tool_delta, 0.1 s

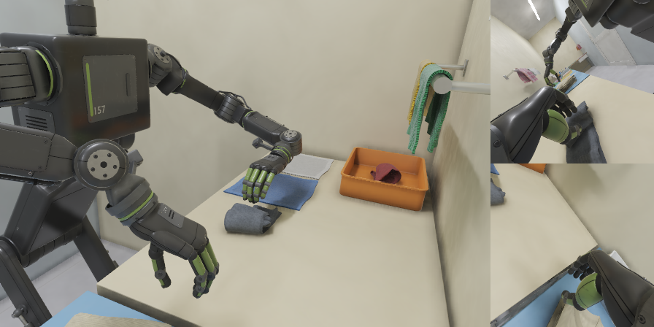R -79 364 458, 1 100 0, 100 -1 5, 34, tips 15 22 124, 21 71 125, 4 71 126, -12 72 121, -27 73 109. L 39 410 870, -27 86 -43, 48 51 72, 22, tips 15 -28 124, 21 -66 125, 4 -66 125, -13 -66 122, -27 -68 109. Base. Camera 1293, 2 34 94, 100 -5 0

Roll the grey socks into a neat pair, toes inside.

R500500500t500500500i500500500m500500500r500500500l500500500 L500494491482500497501t500500500i500500500m500500500r500500500l500499500 B500500500
